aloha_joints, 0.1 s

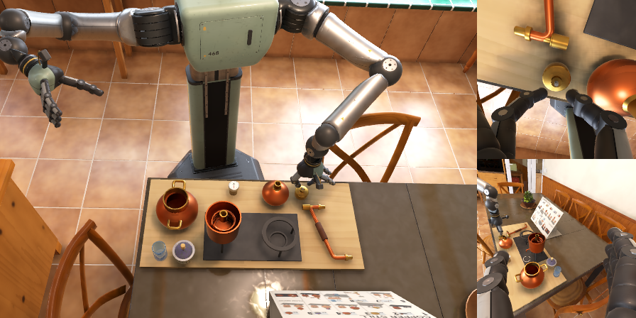R joints 120 130 -78 119 -67 52 144, 332 -472 1317, 72 64 -27, 69 -69 23, 126, tips 0 -75 145, 23 74 147, 0 74 147, -23 74 147. L joints 80 44 -106 106 -70 -13 -122, 459 220 867, 0 0 -100, -4 -100 0, 24, tips 0 22 145, 23 -103 129, 0 -20 146, -23 -103 129. Torso joints 817. Base. Camera 1147 -277 2164, -54 18 -82, 24 97 5
[1.396, 0.766, -1.842, 1.851, -1.224, -0.235, -2.121, 0.19, 0.000, 0.022, 0.145, 0.023, -0.103, 0.129, 0.000, -0.020, 0.146, -0.023, -0.103, 0.129, 2.087, 2.274, -1.359, 2.071, -1.161, 0.903, 2.514, 1.00, 0.000, -0.075, 0.145, 0.023, 0.074, 0.147, 0.000, 0.074, 0.147, -0.023, 0.074, 0.147, 0.817, 0.000, 0.000, 0.000]

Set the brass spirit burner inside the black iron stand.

[1.352, 0.743, -1.858, 1.795, -1.185, -0.255, -2.157, 0.19, 0.000, 0.022, 0.144, 0.023, -0.103, 0.128, 0.000, -0.020, 0.146, -0.023, -0.103, 0.128, 2.087, 2.274, -1.359, 2.071, -1.161, 0.903, 2.514, 1.00, 0.000, -0.075, 0.145, 0.023, 0.074, 0.147, 0.000, 0.074, 0.147, -0.023, 0.074, 0.147, 0.817, 0.000, 0.000, 0.000]
